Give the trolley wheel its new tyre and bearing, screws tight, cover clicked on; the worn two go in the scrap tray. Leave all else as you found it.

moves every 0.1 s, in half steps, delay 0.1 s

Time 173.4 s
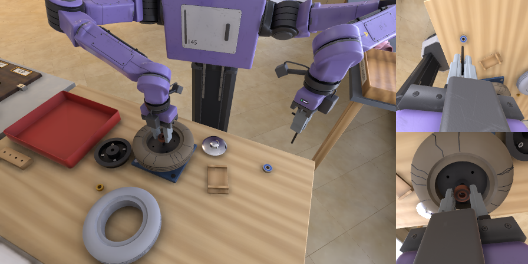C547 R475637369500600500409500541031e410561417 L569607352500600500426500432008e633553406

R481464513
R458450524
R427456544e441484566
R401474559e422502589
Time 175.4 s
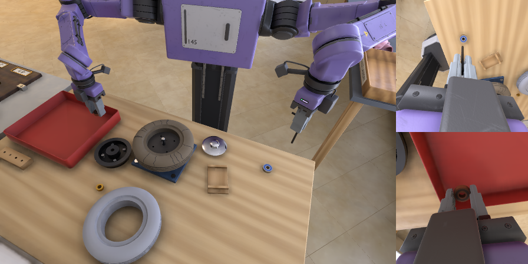C547 R408649408500600500409500541031e384578486 L569607352500600500426500432008e633552406

R499544502
R500522500500500500500
R500508500
hold
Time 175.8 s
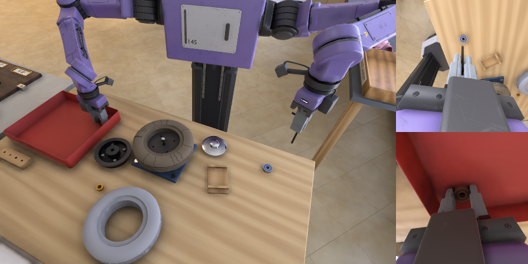C547 R408659408500600500409500541031e384577484 L568607352500600500426500432008e633552406

hold
R500500500500500500510
R500500500500500500508
hold
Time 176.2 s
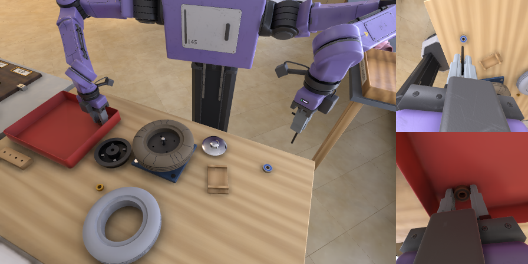C547 R408659408500600500409500541041e384577484 L569607352500600500426500432008e633552406

hold
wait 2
R500486500
R500468500
R500434500
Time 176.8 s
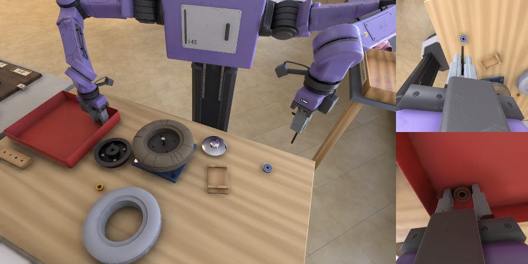C547 R408658408500600500409500541039e384577484 L569607352500600500426500432008e633552406

R500402500
R500378500
R504370498500500500536
R525380486
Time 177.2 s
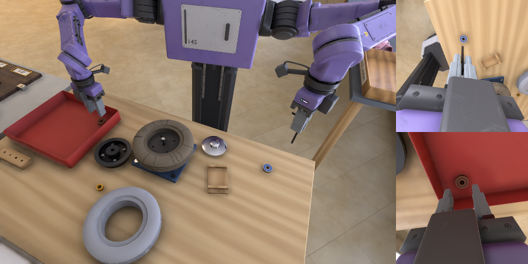C547 R408643408500600500409500541039e385578487 L569607352500600500426500432008e633552406

R549402469
R579436451
R600468436e487448387
R612488430e498444373
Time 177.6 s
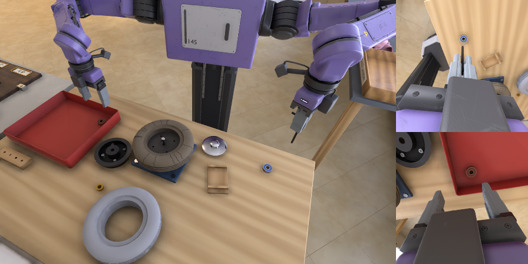C547 R416629403500600500409500541075e384575482 L568607352500600500426500432008e633552406

R617500426e508446365
R620502426e520448362
R620502426e533452361
R620502426e545460362
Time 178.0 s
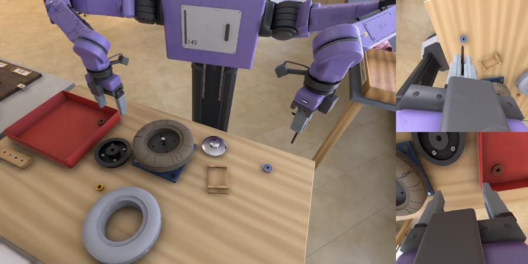C547 R434628391500600501409499541075e384566461 L569607352500600500426500432008e633553406

R618506427e553468368
R608524432e556484380
R592540443e552498400
R562538461
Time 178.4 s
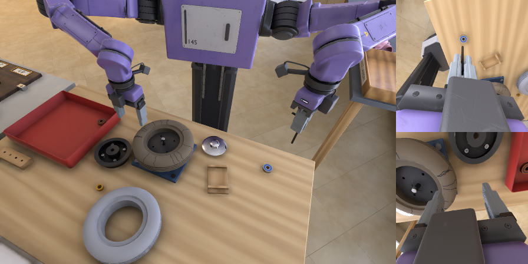C547 R451630380499600501409499541075e392560440 L569607352500600500426500432008e633552406

R535526478
hold
hold
hold
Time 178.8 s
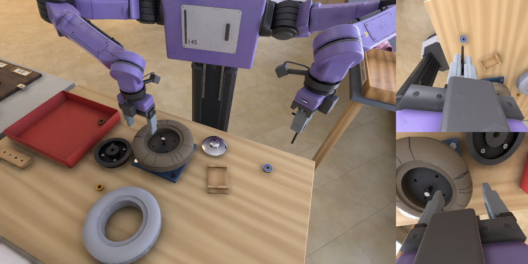C547 R458634377500600500409500541075e397560432 L569607352500600500426500432008e633552406

R500500500
R500504500
R500528500500502500500
R499552502
R499560502
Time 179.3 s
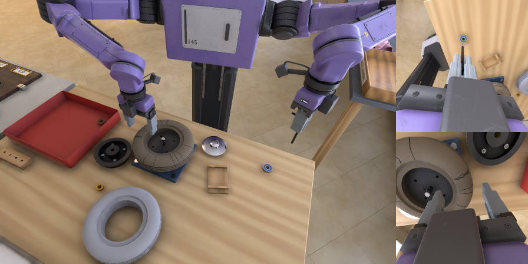C547 R458635377500600500409500541075e397561431 L569607352500600500426500432008e633552406

R500550500e500526493
R500532500
hold
hold
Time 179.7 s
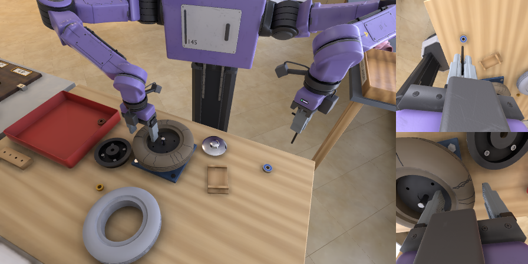C547 R458643377500600500409500542075e397565430 L569607352500600500426500432008e633553406

hold
hold
R500500500500500500460
R500500500500500500460
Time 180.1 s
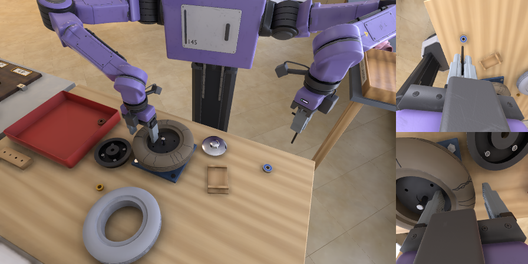C547 R457644377500600500409500542075e397565430 L569607352500600500426500432008e633553406

R500500500500500500460
R500500500500500500490
R500500500500500500490
R500500500500500500490
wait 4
R500486500
R500468500
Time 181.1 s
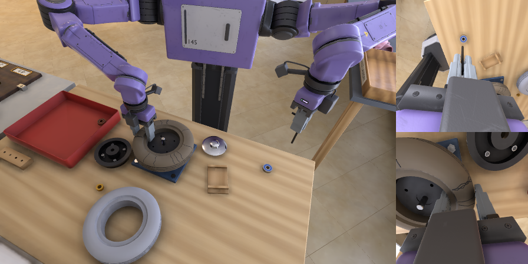C547 R457644377500600500409500542048e397565430 L569607352500600500426500432008e633553406

R500436500
R500406500e490464525
R481388506e477464545
R456388513
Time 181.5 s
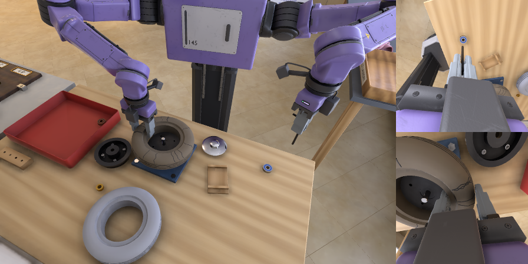C547 R458636377497600503409496541049e398561429 L569608351500600500427500432008e633553406

R410416522
R384452535 L492496504
R369474539e442528618
R366484539e449542619 L503500500
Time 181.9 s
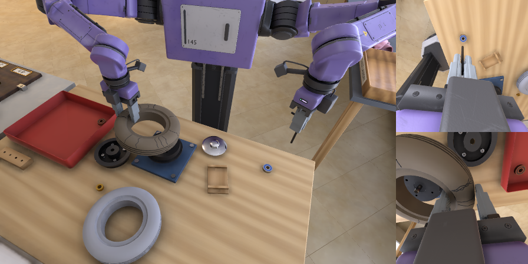C547 R444625381499600501409498542049e392558441 L568607352500600500426500432008e633553406

R364490543e458546620 L504500501
R360494545 L503500502
R356496547
R357496545
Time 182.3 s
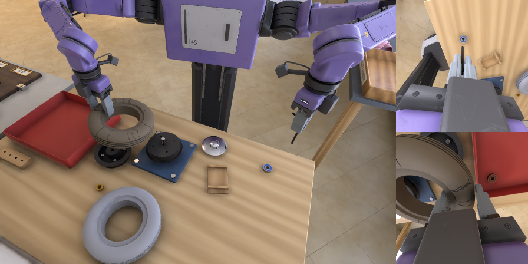C547 R423624387499600501409498542049e385564458 L568607352500600500426500432008e633553406

R360496545 L502500501
R360496545
R360496545
R357496545
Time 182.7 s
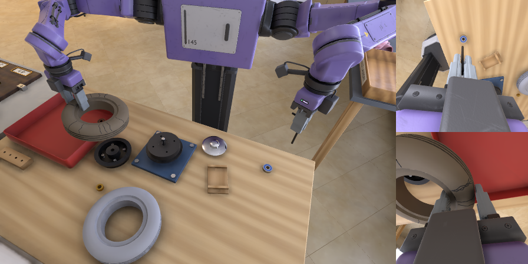C547 R401625393499600502409498541049e383570473 L569607352500600500426500432008e633553406

R357496545
R357498545
R360502545
R366514542
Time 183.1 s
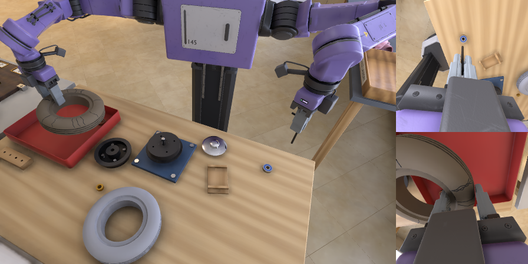C547 R378625400499600502409498542049e384574482 L568607352500600500426500432008e633553406

R394548535
R425586525
R460616515
R483626507
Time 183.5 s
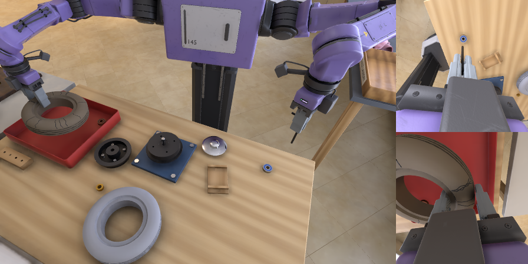C547 R362635405499600501409498542049e384576485 L568607352500600500426500432008e633553406

R495604504
R500572503
R503538502
hold
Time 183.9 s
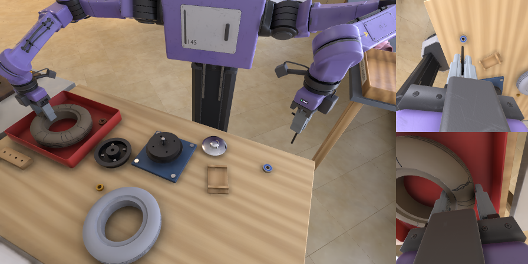C547 R360650405501600500410501543049e384577484 L568607352500600500426500432008e633553406

hold
hold
hold
hold
R500504503500496503518
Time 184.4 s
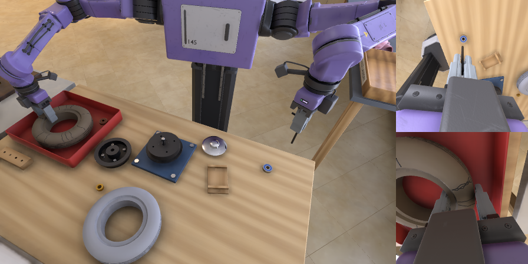C547 R360652405502600500410502543048e384577483 L568607352500600500426500432008e633553406

R500502503
R502500501500498503500
R500498500
hold
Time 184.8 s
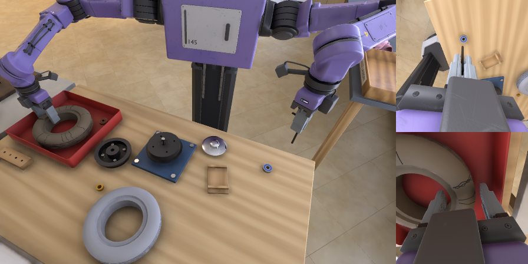C547 R361652406501600500409501542066e384577483 L569607352500600500426500432008e633553406

hold
hold
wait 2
R500472500
R500442500
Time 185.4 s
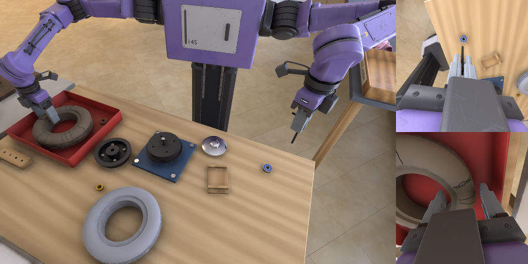C547 R361652406500600500409500542066e384577483 L569607352500600500426500432008e633553406

R500408500
R500388500
R500378500
R499380502
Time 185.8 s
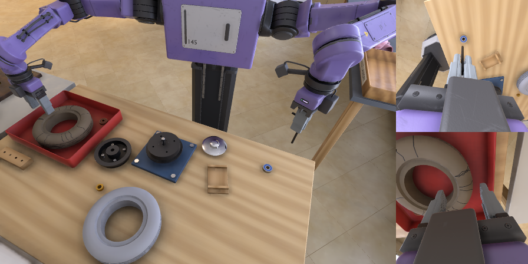C547 R361638405500600500409500542066e384577486 L569607352500600500426500432008e633553406

R499412502
R499448502
hold
hold
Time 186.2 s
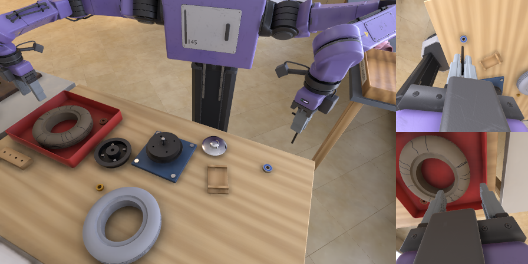C547 R360625406500600500409500542066e384576486 L569607352500600500426500432008e633553406

R500498500
hold
B500500501
B500500509
B501500524
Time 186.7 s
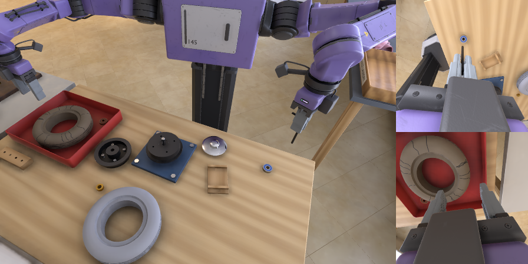C547 R360624406500600500409500542066e384576486 L569607352500600500426500432008e633553406

R501500498 L503500500500498500500 B502500542
R503500495 B503500555
B503500563
R504498498 L503500502 B503500567
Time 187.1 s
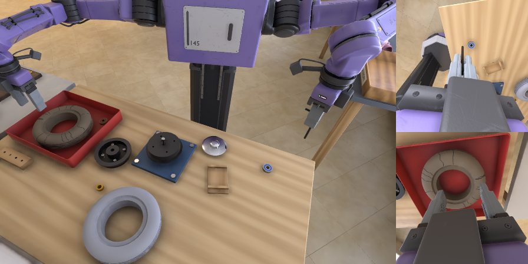C547 R369625388501600500405501532066e384576470 L582607357500600500435500424008e640553418

L500498503 B503500565
B503500559
R500500500 B502500548
B501500533
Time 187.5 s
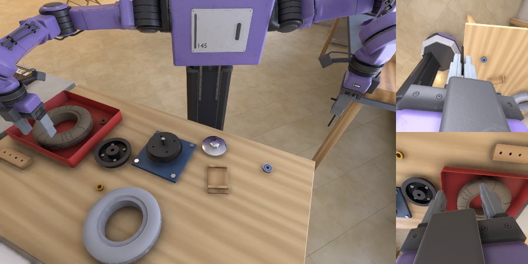C547 R389624359500600500401500513066e387576442 L604607371500600500451500413008e649553441

R496500502 B501500516
R495500504 L496498499
hold
hold
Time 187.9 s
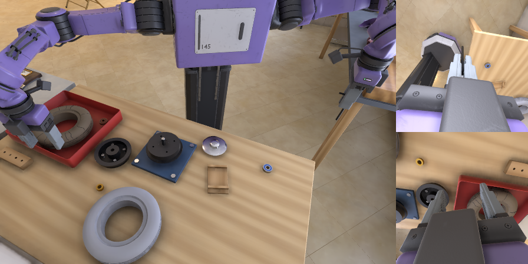C547 R397624350500600500400500506066e390576433 L610607376500600500457500410008e651553449

hold
hold
R548500502500500500480
R594502503
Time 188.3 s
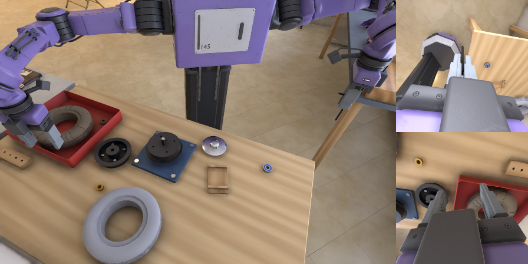C547 R396624350500600500400500507066e390576434 L610607375500600500457500410008e651552449

R633504504
R650504504
R654504505
R654504505
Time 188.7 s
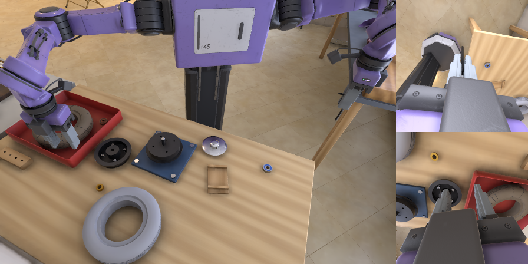C547 R413625351500600500400500507046e390575431 L610607375500600500456500410008e650552449

R654504505
R656504506
R656504506
R656504506
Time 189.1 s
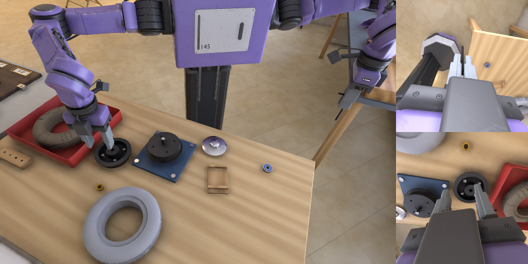C547 R437626351500600500400500507046e393570422 L610607375500600500456500410008e651552449

R656504506e552456410
R656504506e562458407
R656504506e574462403
R657504504e583464405
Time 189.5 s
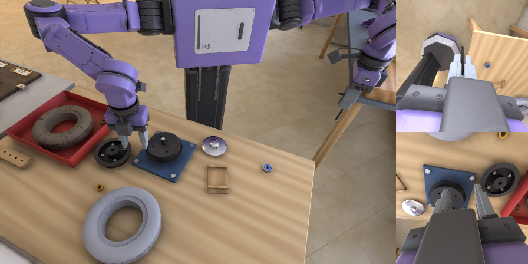C547 R461626352499600500400499507046e400563409 L610607375500600500456500410008e650552449

R657504504e594466407
R657504504e603468411
R657504504e611472417
R657502504e618478425
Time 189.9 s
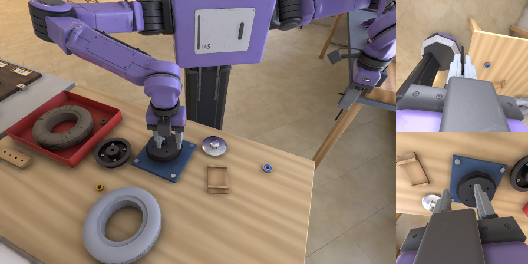C547 R485627353499600501400499507046e414557394 L610607375500600500456500410008e650552449

R659504505e625484432
R659502505e631488441
R659504505498500499500e637492450
R657504504e642498459
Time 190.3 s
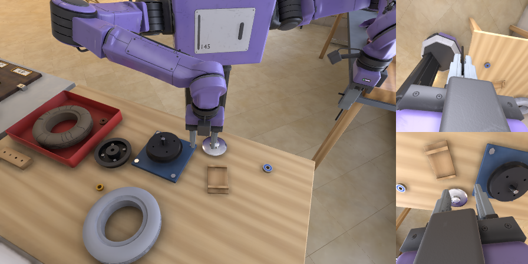C547 R510628354499600501400499507046e434554383 L610607375500600500456500410008e651552449

R657502504e644502470
R657504504e644510480
R660502504e649516491
R657508504e646522502
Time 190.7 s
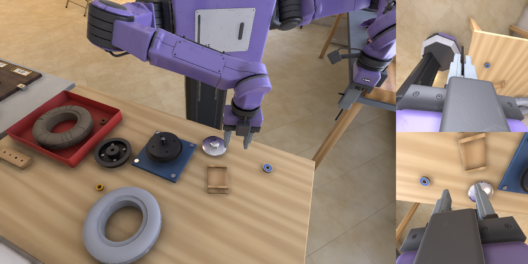C547 R534628355499600500400499507046e456554377 L610607375500600500456500410008e650552449

R644532505e637540507
R623560504e622556511
R584598503e587572508
R547618499
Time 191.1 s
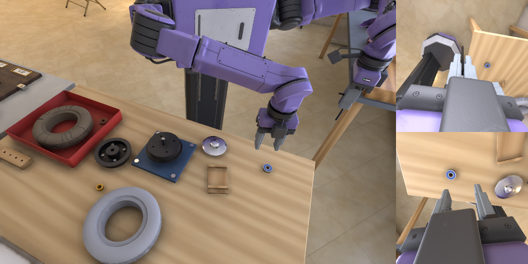C547 R557632356499600501400499507046e478559378 L610607375500600500457500410008e651552449

R520596500
hold
R503524500
hold
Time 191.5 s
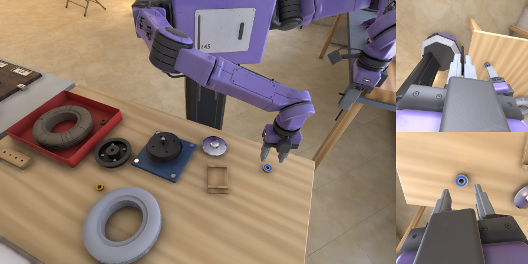C547 R562647356499600500400499507046e486568379 L610607375500600500456500410008e651552449

hold
hold
R500532497
R498560496
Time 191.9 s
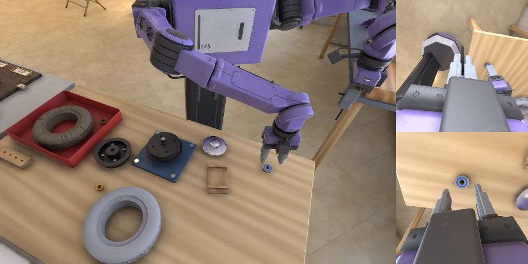C547 R563648356500600500400500507046e486569379 L610607375500600500456500410008e651552449

R500570497e509544501
R500558497
hold
R500516500
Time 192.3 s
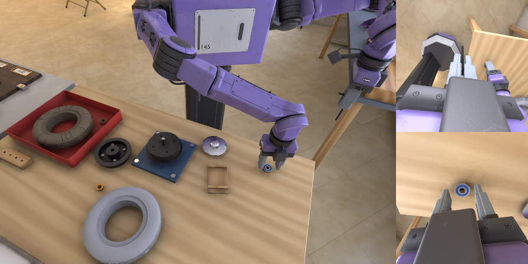C547 R562658355500600500400500507046e487574379 L610607375500600500456500410008e650553449

hold
hold
hold
R500500500500500500460
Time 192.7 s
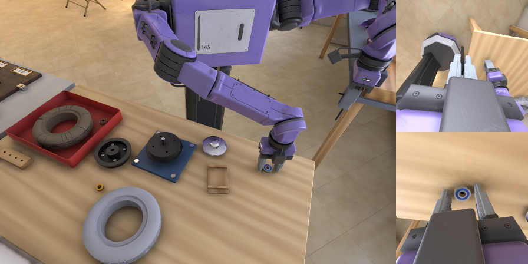C547 R562660355500600500400500507046e488575379 L610607375500600500456500410008e650553449

R500500500500500500460
R500500500500500500460
R500500500500500500490
R500500500500500500490
R500500500500500500490
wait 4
R500464500
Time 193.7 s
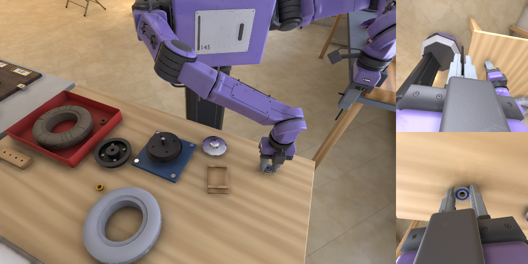C547 R563660355500600500400500507031e488575379 L610607375500600500456500410008e650553449

R500428500
R500398500e482440497
R498388503e477440498
R493386503e477444498
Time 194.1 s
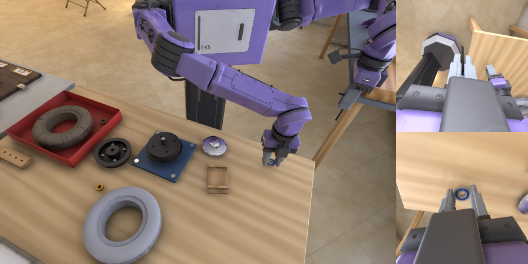C547 R563649355500600500400500507031e486570379 L610607375500600500457500410008e650553449

R483390503
R451414507
R413442514
R383470519e381460488
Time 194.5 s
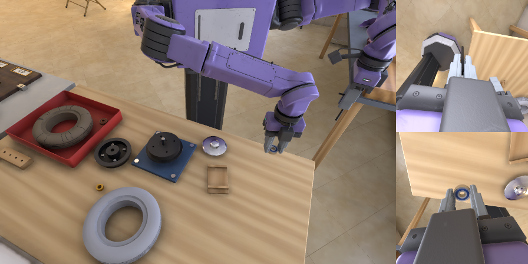C547 R559633356500600499400500507031e481561378 L610607375500600500457500410008e651552449

R366488522e367470493
R360498523e364480501
R358502524e363486510
R357504525e363490520
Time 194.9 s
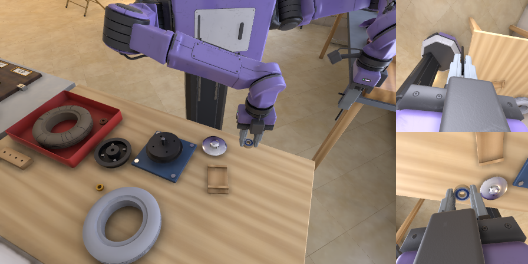C547 R538631359501600499400501507031e462555377 L610607375500600500456500410008e651552449

R358504526e363494530
R358504526e366498539
R357506525e366504549
R357506525e369510559
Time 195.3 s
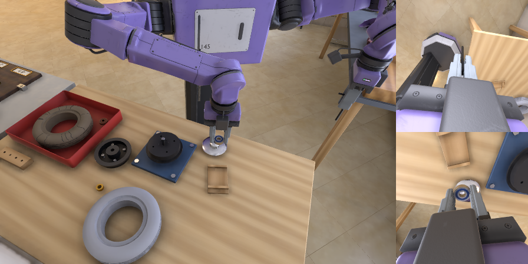C547 R516631362500600499400500507031e440553380 L610607375500600500456500410008e651552449

R357506525e371516570
R358504526e373524581
R359506525e379532590
R367516525e392544592
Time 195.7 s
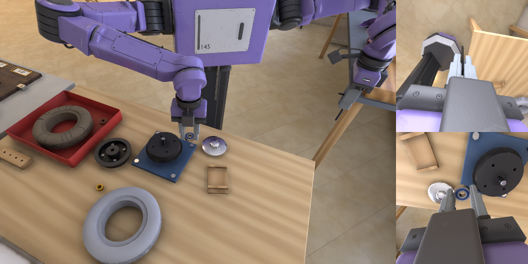C547 R494631365501600499400501507031e419555391 L610607375500600500456500410008e651552449

R379526521e409546590
R414526517
hold
hold
